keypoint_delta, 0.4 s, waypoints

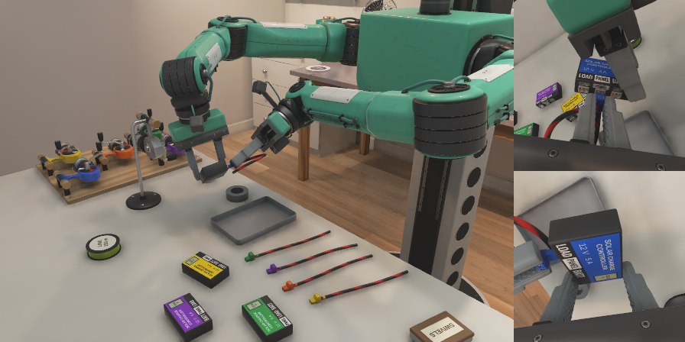R -112 396 845, 16 98 7, -91 18 -38, 49. L -51 372 831, -73 45 -51, -21 56 80, 9. Camera 1335, -1 43 90, 100 2 0

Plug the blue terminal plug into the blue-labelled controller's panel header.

R502499501491502496508498502 L494503497501492493497502507
